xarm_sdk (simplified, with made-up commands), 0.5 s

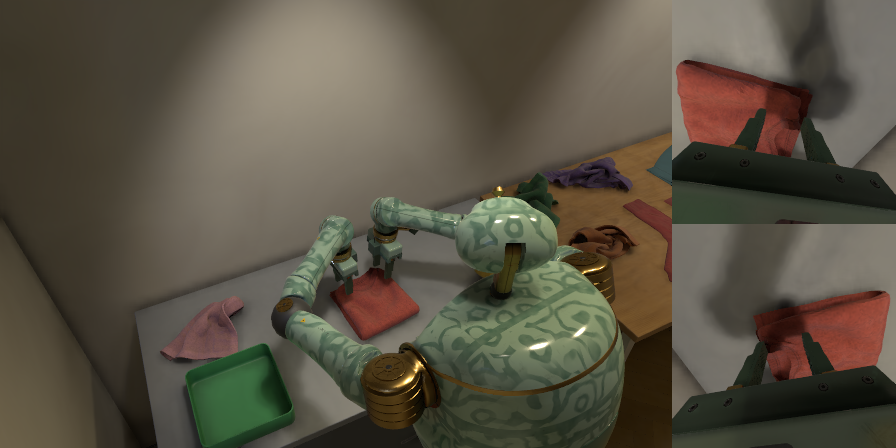R 581 -60 69, 1 7 -100, -100 1 -1, 49. L 586 66 72, 2 -7 -100, 100 -1 2, 50. Base. Camera -318 541 1152, 68 -35 -64, -50 -87 -6
right.set_servo_cartesian([581.1, -60.4, 69.5, -179.3, 4.1, -90.5])
right.set_gripper_position(381)
left.set_servo_cartesian([586.2, 66.4, 72.5, 178.9, 3.9, 89.3])
left.set_gripper_position(383)
base.move(0.0, 0.0, 0.0)

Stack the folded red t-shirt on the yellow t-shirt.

right.set_servo_cartesian([576.4, -59.9, 18.8, -180.2, 4.4, -90.6])
right.set_gripper_position(358)
left.set_servo_cartesian([582.4, 66.9, 20.7, 179.8, 4.1, 89.4])
left.set_gripper_position(360)
